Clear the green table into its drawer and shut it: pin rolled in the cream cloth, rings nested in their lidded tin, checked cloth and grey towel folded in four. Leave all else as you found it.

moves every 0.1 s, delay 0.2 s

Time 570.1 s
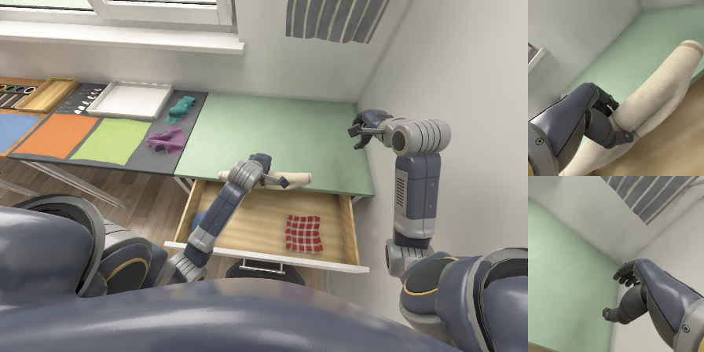C560 R576607348503597526512474596060t515509624i521584625m504584625r488584622l473587609e589619258 L502649339503600509471510405037t521493625i519439628m500444629r487446621l472452609e449631254 E507560

L502511512i501529489
L502512511i501530489
L501512511
L501512511
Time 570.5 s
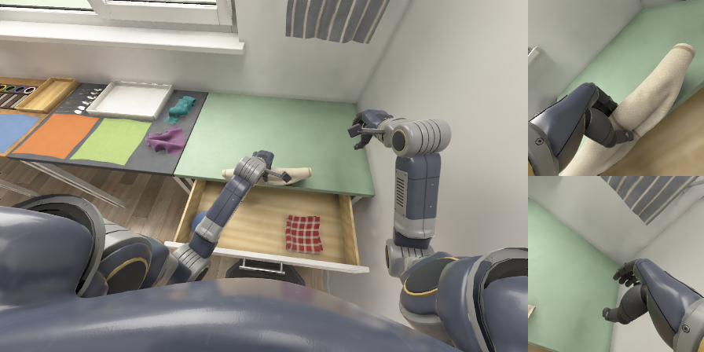C560 R576607348503597526512474596060t515509624i521584625m504584625r488584622l473587609e589619258 L504654346503600509471510405037t522493625i519439628m500443630r487446621l472452609e450631257 E507560

L501512511t497450488
L502511511
L501511511
L501510509t497449487
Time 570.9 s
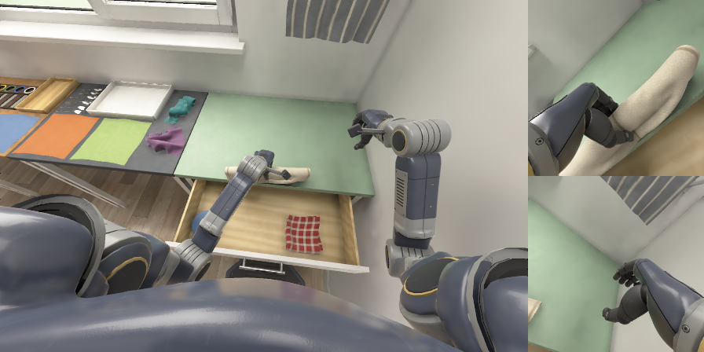C560 R576607348503597526512474596060t515509624i521584625m504584625r488584622l473587609e589619258 L505660351503600510471510405037t522494625i520439628m500444629r487446621l472452609e451631260 E507560

L500509508
L500507506
L500505505
L500502502
